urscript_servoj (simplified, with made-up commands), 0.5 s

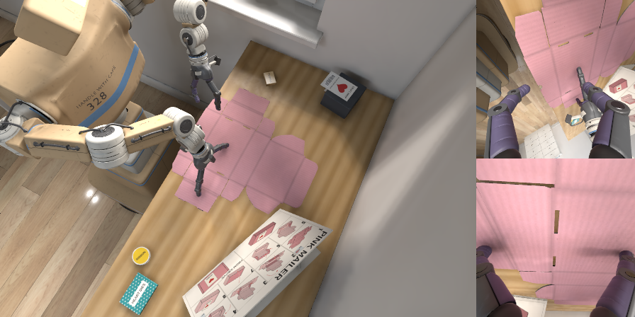R joints 109 -9 -120 66 -63 11 78, 510 -50 -3, 28 0 -96, 1 100 0, 126, tips 0 -101 126, 0 104 127. L joints 124 40 -108 131 -53 -2 -11, 390 134 99, 34 -40 -85, 90 -14 42, 87, tips 0 53 146, 0 -51 147. Torso joints 416. Base. Camera 755 -367 1152, -15 32 -93, 89 45 1
right: servoj([1.8996, -0.1589, -2.0862, 1.1499, -1.0936, 0.1986, 1.3674])
right: rq_move(0)
right: set_thumb([0.000, -0.101, 0.126])
right: set_index([0.000, 0.104, 0.127])
left: servoj([2.1654, 0.7014, -1.8889, 2.2792, -0.9166, -0.0279, -0.1890])
left: rq_move(78)
left: set_thumb([0.000, 0.053, 0.146])
left: set_index([0.000, -0.051, 0.147])
set_torso([0.416])
set_base([0.000, 0.000, 0.0000])

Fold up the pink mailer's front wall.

right: servoj([1.8939, -0.1726, -2.0717, 1.0994, -1.1632, 0.3733, 1.3079])
right: rq_move(1)
right: set_thumb([0.000, -0.101, 0.127])
right: set_index([0.000, 0.100, 0.130])
left: servoj([2.1270, 0.6446, -1.8896, 2.3557, -0.9143, -0.1332, -0.0910])
left: rq_move(116)
left: set_thumb([0.000, 0.042, 0.142])
left: set_index([0.000, -0.042, 0.143])
set_base([0.000, 0.000, -0.0001])
